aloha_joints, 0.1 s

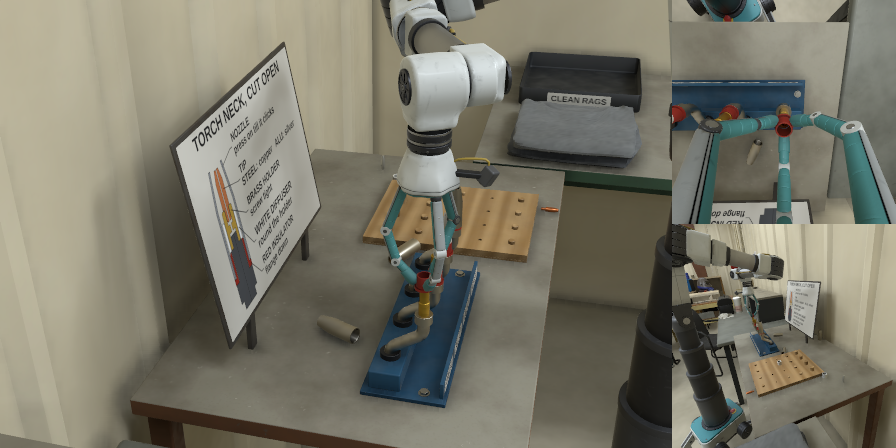R joints 73 24 -90 115 72 -90 60, 468 28 186, 1 1 -100, 86 51 2, 17, tips 0 -14 199, 12 8 199, -13 8 199. Torso joints 502. Base. Camera 831 1052 869, -20 -86 -48, -97 24 -2
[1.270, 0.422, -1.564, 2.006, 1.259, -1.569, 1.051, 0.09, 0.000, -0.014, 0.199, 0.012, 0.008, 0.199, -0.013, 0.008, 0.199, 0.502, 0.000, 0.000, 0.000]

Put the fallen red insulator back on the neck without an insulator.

[1.261, 0.422, -1.572, 1.999, 1.246, -1.560, 1.046, 0.01, 0.000, -0.004, 0.196, -0.002, -0.001, 0.194, 0.000, -0.001, 0.195, 0.502, 0.000, 0.000, 0.000]
